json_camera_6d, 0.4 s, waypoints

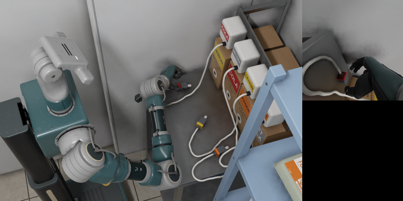R 114 -75 1718, 69 27 67, -16 -85 50, 49, tips 15 15 124, 24 79 125, 6 79 125, -10 40 66, -21 39 59. Base. Camera 1498, 0 -51 -86
{"arm": {"position": [0.114, -0.075, 1.718], "rotation": [-0.703, 0.454, 0.548, -0.157, -0.850, 0.503], "gripper": 0.049, "thumb": [0.015, 0.015, 0.124], "index": [0.024, 0.079, 0.125], "middle": [0.006, 0.079, 0.125], "ring": [-0.010, 0.040, 0.066], "little": [-0.021, 0.039, 0.059]}, "base": [0.000, 0.000, 0.000]}

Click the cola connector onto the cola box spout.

{"arm": {"position": [0.118, -0.072, 1.725], "rotation": [-0.703, 0.456, 0.546, -0.161, -0.850, 0.502], "gripper": 0.040, "thumb": [0.015, 0.020, 0.124], "index": [0.023, 0.074, 0.125], "middle": [0.006, 0.074, 0.125], "ring": [-0.010, 0.040, 0.067], "little": [-0.021, 0.039, 0.059]}, "base": [0.000, 0.000, 0.000]}
